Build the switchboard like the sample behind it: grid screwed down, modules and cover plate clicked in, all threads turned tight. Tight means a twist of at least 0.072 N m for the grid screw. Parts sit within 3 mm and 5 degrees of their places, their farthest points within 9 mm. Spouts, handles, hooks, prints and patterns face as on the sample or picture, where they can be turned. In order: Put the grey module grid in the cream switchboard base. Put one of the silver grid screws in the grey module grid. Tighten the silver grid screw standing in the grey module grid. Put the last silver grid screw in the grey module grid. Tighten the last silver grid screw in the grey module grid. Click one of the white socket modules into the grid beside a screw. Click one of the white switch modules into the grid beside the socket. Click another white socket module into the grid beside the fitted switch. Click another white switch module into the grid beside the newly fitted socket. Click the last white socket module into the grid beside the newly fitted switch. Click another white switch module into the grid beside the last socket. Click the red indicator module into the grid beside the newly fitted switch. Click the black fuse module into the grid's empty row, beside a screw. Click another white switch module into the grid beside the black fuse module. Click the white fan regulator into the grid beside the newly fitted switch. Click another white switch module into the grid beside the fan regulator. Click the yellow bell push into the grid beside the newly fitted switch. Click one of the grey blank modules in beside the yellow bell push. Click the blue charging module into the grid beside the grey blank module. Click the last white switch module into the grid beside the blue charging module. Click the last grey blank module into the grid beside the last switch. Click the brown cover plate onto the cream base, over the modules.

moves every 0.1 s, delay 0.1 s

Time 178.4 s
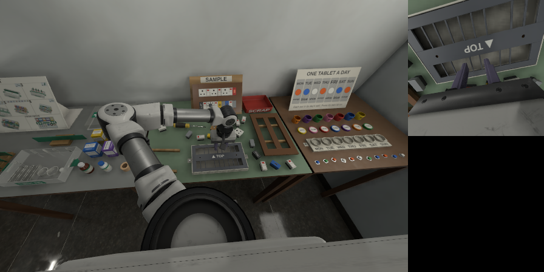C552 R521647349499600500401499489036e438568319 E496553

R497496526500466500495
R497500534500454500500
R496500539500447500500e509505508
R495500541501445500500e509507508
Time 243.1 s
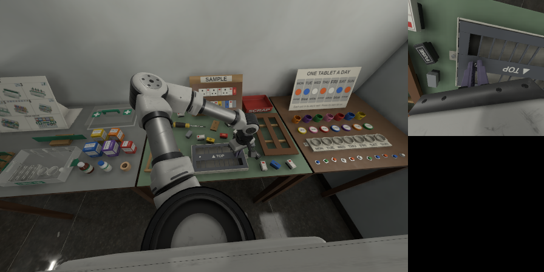C552 R542653342500600500407500463008e462556332 E496553

R502500500499561499500
R501500500499561499500
R501500500500561499500
R501500500500558499510
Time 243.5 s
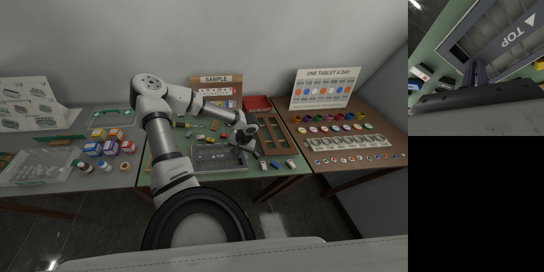C552 R542653342500600500419500559008e461557332 E496553

R501500500500545500506
R501500500500529500500
R501500500500514500500
hold
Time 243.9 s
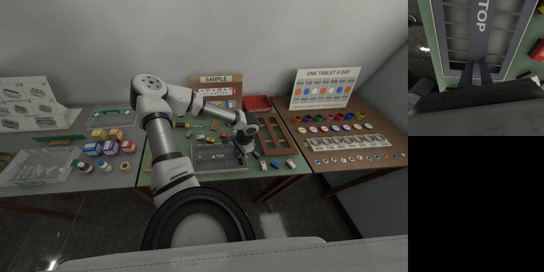C552 R543653342500600500462500593014e461557332 E496553

R500500500500501500500
hold
hold
hold
R500500500500490500500
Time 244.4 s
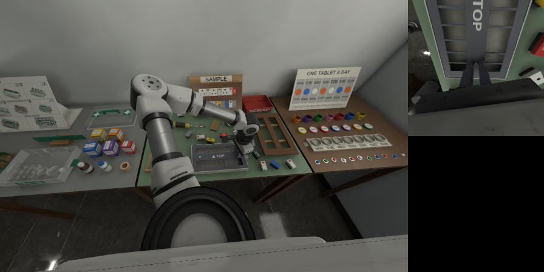C552 R543653342500600500466500594014e461557332 E496553

R500500500500478500500
R500500500500462500500
R500500500500449500500
R500500500500442500500
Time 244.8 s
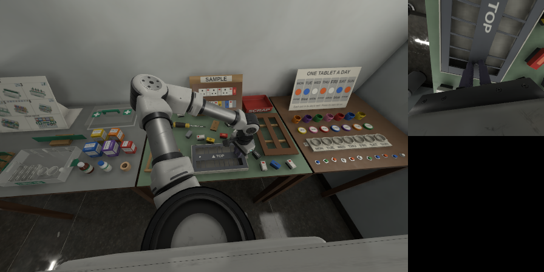C552 R543653342500600500431500572014e461557332 E496553

R500500500501440500500
R500499500501440500500
R500499500500440500500
R500500500500440500500
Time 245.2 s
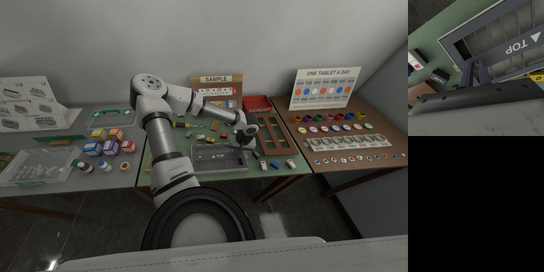C552 R543653342500600500400500503014e461556332 E496553

R500501500500440500500
R500500500501440501500
R499500500501440501500e502494500
R500500500500440500500
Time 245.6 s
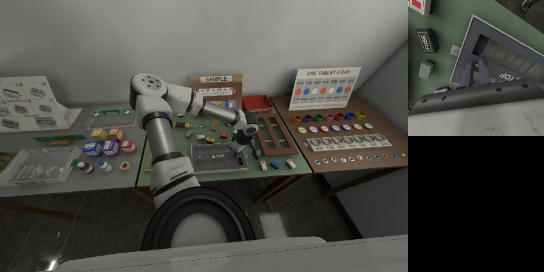C552 R543653342500600500443500418014e462555332 E496553

R500500499500440500500
R500500500501440500500
R500500500501441500500
R500500500501440500500
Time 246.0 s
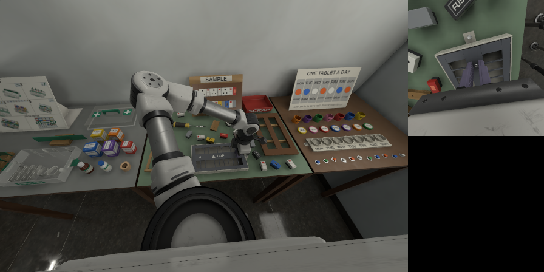C552 R543653342500600500518500402014e462555332 E496553

R500500500500440500500
R500500500500440500500
R500500500501440500500
R500500500501440501500
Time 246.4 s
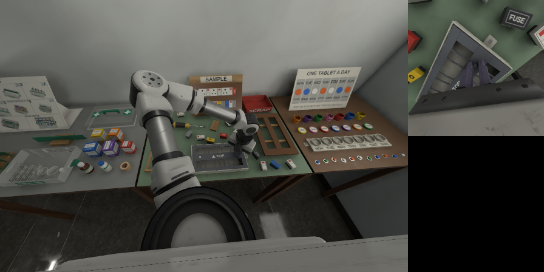C552 R543653342500600500588500452014e462554332 E496553

R500500500500440500500
R500500500500440500500
R500500500500440500486
R500500500501441501500
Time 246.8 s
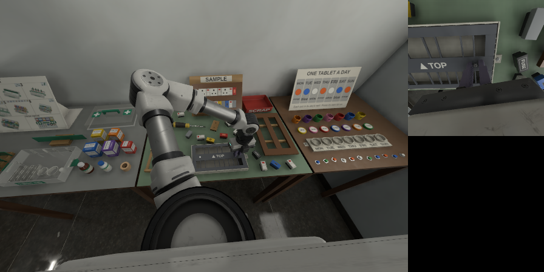C552 R543653342500600500588500548014e463553332 E496553

R500500500501443501500
R500500500500456500500
R500500501500472500500
R500500500500494500500
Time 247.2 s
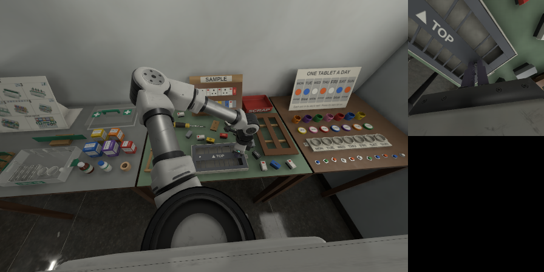C552 R543653342500600500534500594008e464552332 E496553

R500500500500514500500
R500500500500534500500
R500500500500549499500
R501500501499555499500
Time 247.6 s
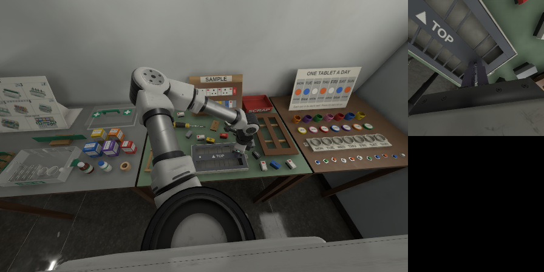C552 R543653342500600500560500580007e463553332 E496553

R501500501499556500500
R501500501500556500500
R501500501500556499500
R501500501500556499500
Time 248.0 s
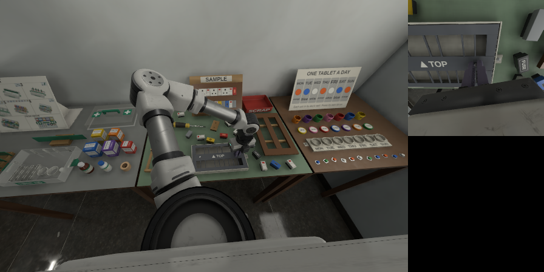C552 R543653342499600500598501520007e463554332 E496553

R501500501500556499500
R501500501500556499500
R502500501500556499500
R502500501499556499500
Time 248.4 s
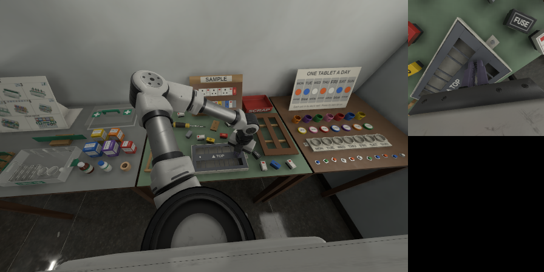C552 R542653342500600500581500441007e462554332 E496553

R502500501499556499500
R502500501500556499500
R502500500500557499500
R502500500499557499500
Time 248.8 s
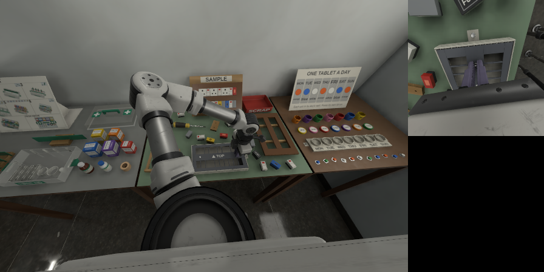C552 R542653342499600500500500400007e462555332 E496553

R502500500499556499500
R502500500499556499500
R502500500499556499500
R502500500499556499500
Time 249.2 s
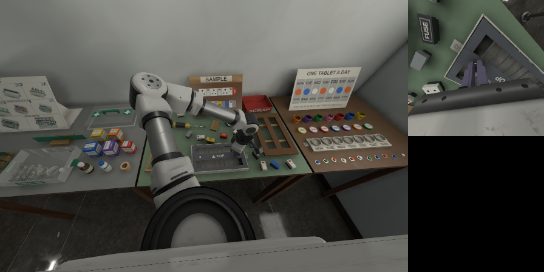C552 R542653342500600500426500433007e461556332 E496553

R502500499499556499500
R502500499500556499500
R502500499500556499500
R502500499499556500500
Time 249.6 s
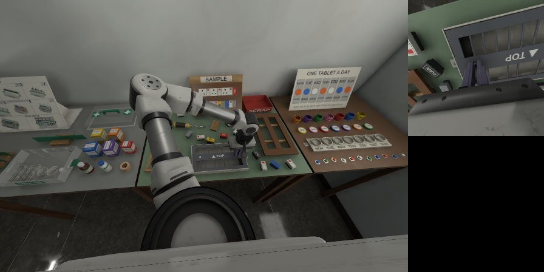C552 R542653342500600500400500509007e461556332 E496553

R501500499499554500500
R501500499499543499500
R501500499500529499500
R501500500500516500500
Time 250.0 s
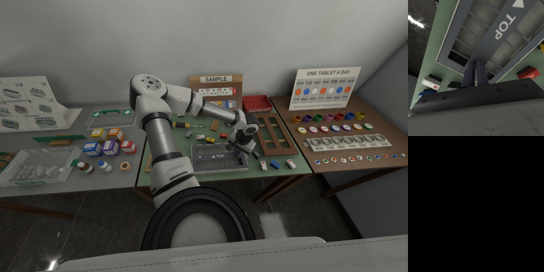C552 R542653342500600500426500567007e461557332 E496553

R501500500500509500500
R501500500500505500500
R501500500500503500500
hold
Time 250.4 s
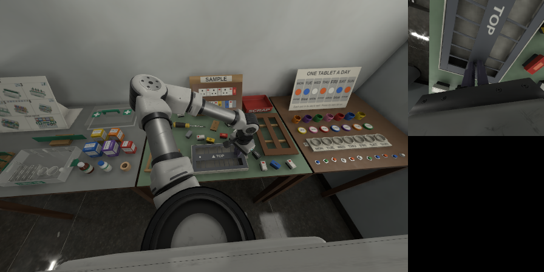C552 R543653342500600500439500579007e461557332 E496553

hold
R501500500500500499510
R501500500500500499509
hold
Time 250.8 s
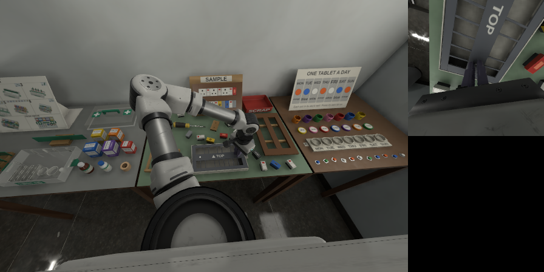C552 R543653342500600500439500580007e461557332 E496553

hold
R500499500
R500494500
R499488500
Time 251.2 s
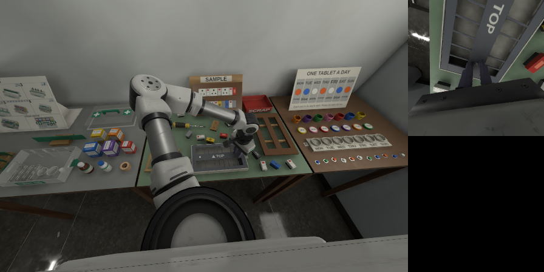C552 R543653342500600500440500580016e461557332 E496553

R498480500
R496476502500499501535
R486482507500495501500
R474492512500490500500
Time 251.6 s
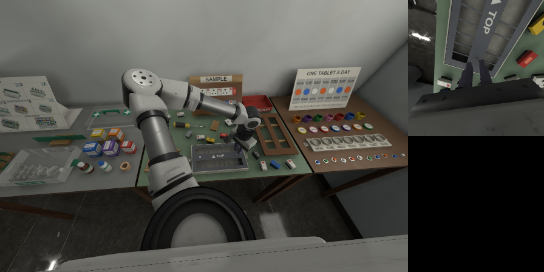C552 R541644343500600500439500579016e459552330 E496553

R460499519500485500500
R450501524500482500500
R445501526500481500500e467495474
R444500526500480500500e470495474
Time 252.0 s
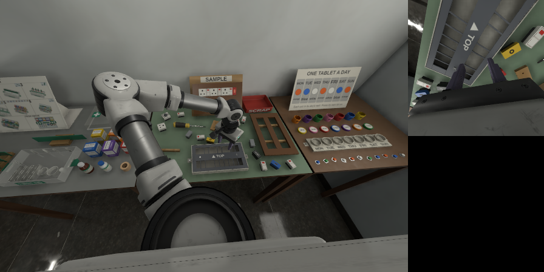C552 R523643352500600500422500563051e447550322 E496553

R444500526500480500500
R444501526500480500500
R444501527500480500500
R444501527500479501500
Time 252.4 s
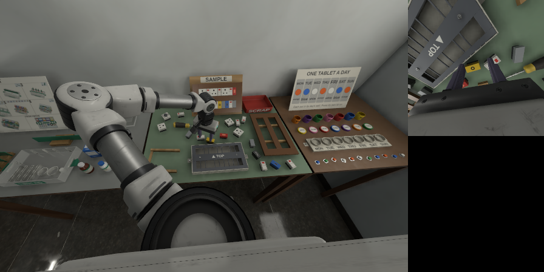C552 R495644364501600500406501533051e433550309 E496553

R444501527500479501500
R444500527500480501500
R444500526500480500500
R444501527501480500500
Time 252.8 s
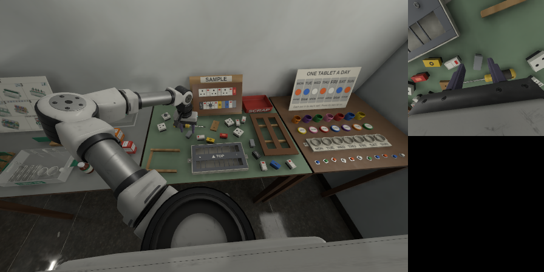C552 R474644374500600499400500507051e429551304 E496553

R444501527501480501500
R444500527500480501500
R446500526500481501500
R450502524501482500500
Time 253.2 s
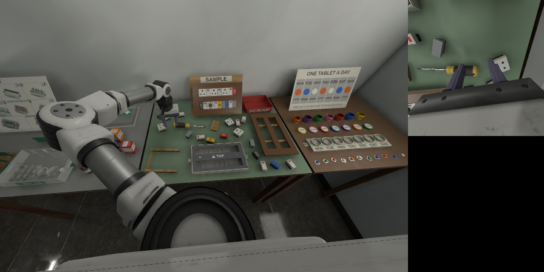C552 R449644386500600499403500476051e427556303 E496553

R461506519501486501500
R473509513500490501500
R486508507
R496506503501498500500
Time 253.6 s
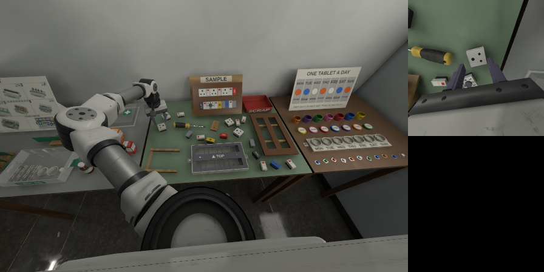C552 R434647393500600499409500458051e428563306 E496553

R500503501
hold
hold
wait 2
R501505498
